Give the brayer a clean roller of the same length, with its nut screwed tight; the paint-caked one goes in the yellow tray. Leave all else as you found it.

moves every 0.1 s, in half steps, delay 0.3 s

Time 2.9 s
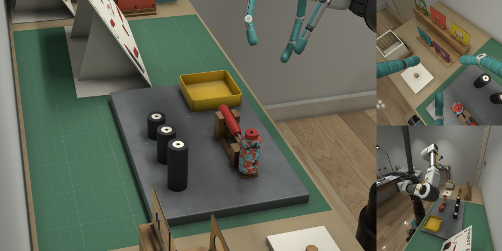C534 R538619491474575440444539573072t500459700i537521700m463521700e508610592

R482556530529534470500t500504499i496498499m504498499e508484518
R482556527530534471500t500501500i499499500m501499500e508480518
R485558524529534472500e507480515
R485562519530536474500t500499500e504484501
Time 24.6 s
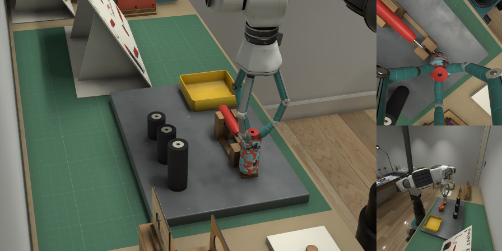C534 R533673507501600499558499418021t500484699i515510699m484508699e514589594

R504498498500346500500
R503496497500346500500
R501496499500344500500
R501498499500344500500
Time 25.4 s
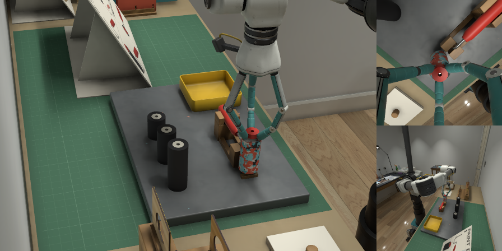C534 R533672507501600500580499560021t500484699i515509699m485509699e510600593

R503496500499346501500
R503496500501346501500e494526497
R503498500501344501500
R501498499501344501500
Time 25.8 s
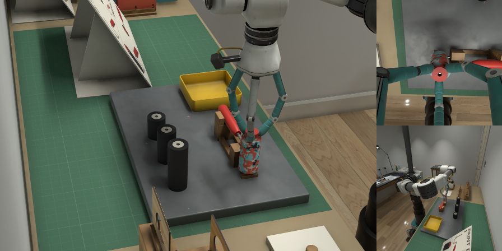C534 R533673507501600500511500599021t500484699i515509699m485508699e509605592

R503498500500344500500e497522500
R501498499500346500500
R503498500500346500500
R504498498500346500500
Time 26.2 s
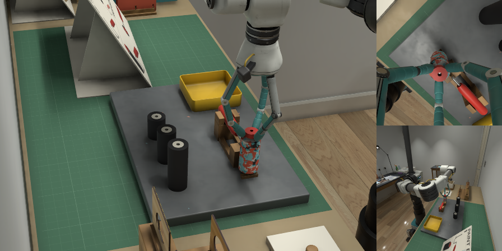C534 R533672507500600501435499576021t500484699i515509699m485508699e508609591

R504496498500344500500
R504498498500344500500e497524503
R501496499500344500500
R501498499501346501500
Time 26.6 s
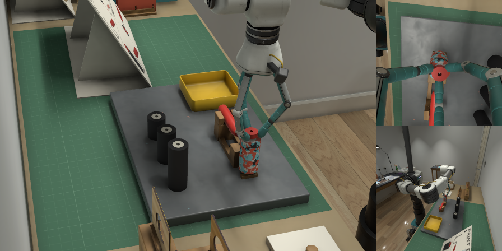C534 R533672507499600500400499504021t500484699i515509699m485508699e508612591

R501498499501346501500
R503498497500352500500
R504496498500390500500
hold
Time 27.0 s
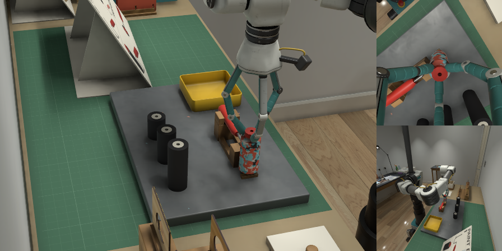C534 R533672507500600499429499430021t500484699i515509699m485508699e507616591

hold
hold
hold
R501498499500498500500
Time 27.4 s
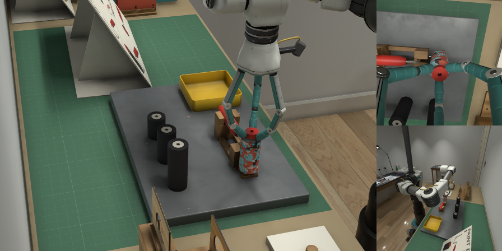C534 R533672507500600499485499401021t500484699i515509699m485508699e507619590

hold
hold
hold
R504498498501502501500t500507498i491493496m511495496
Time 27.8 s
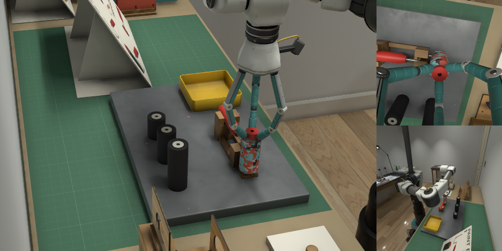C534 R533672507500600499490499401021t500484699i515509699m485508699e507619590

R504498498501512501500t500502499i497498499m504498499e500494506
R504498498500550500500t500499500i501500500m499500500
R501496499500592500500t500499500i501501500m499501500
R501496499500626500500t500499500i501501500m498501500
R501496499500644500500t500498500i501502500m498501500e503480508
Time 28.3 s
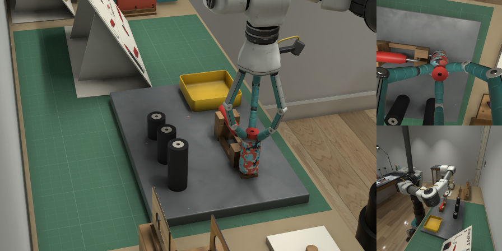C534 R533672507500600499487499401023t500483699i516509699m485509699e507618590

R504498498500650500500t500497500i502502500m497501500
R503498500500654500500t500497500m498501500
R504498498500654500500t500497500
R501498499500654500500m499501500e505476510
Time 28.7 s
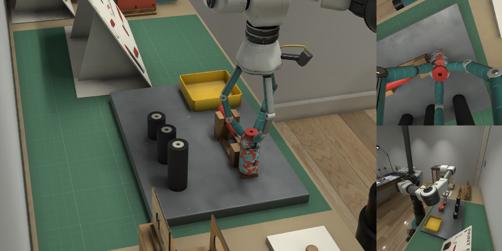C534 R533672507500600500431499428028t500481699i518510699m482510699e507616590

R501498499500654500500
R501498499500654500500
R504498498500656500500t500499501
R503498497500656500500
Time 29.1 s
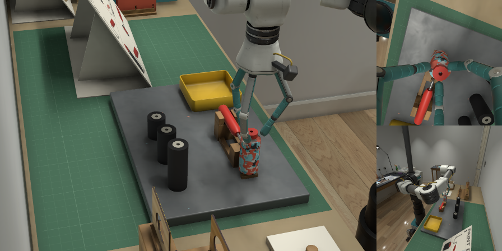C534 R533672507500600500400500501033t500477699i520511699m480511699e508613591

R503498497499654501500e506476508
R503498497500654500500
R503498500500654500500
R503498500500654500500e507474507
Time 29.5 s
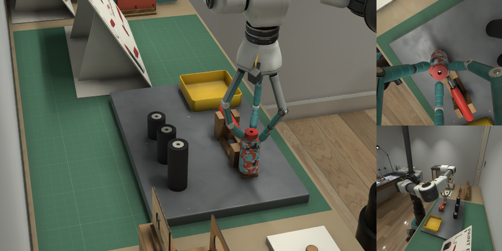C534 R533672507500600501433500574034t500476700i520511699m480512699e508609591

R501498499500654500500
R501498499501654501500
R503498497500656500500
R503498500500656500500e509470511
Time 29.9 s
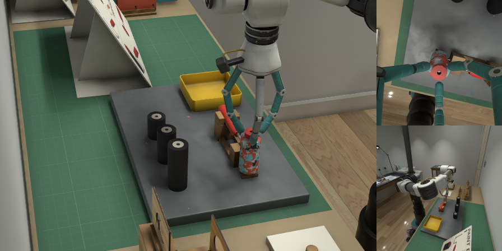C534 R533672507500600501508499600034t500476700i520511699m480512699e509605592

R503498500500654500500
R503498500500654500500
R503498500500654500500
R501498499500654500500e513466510
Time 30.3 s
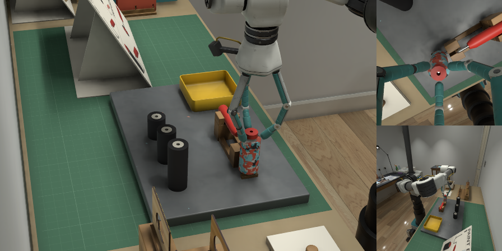C534 R533672507501600500578499562034t500476700i520511699m480512699e510601593

R501498499500654500500
R503498497500654500500
R503498497500654500500
R504498498500648500500
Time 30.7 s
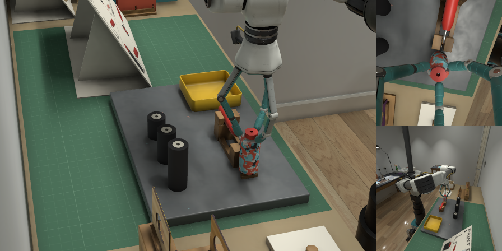C534 R533672507501600500599499485034t500476700i520511699m480512699e512596594

R503498500500610500500
R503498500
R501498499500528500500
hold
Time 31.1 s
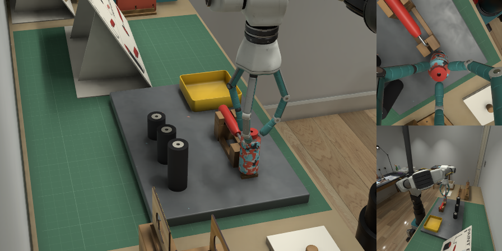C534 R533672507500600499558499419034t500476700i520511699m480512699e514590594

hold
hold
Rt500504500i498499500m502499500
Rt500506500i496498500m504498500
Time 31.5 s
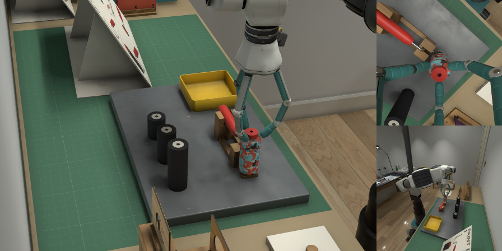C534 R533672507500600499542499409034t500476700i520511699m480512699e515588594

Rt500506500
Rt500506500i496498500m504498500
Ri496498500m504498500
Rt500502500i499499500m501499500
Rt500506498i494496498m506496498
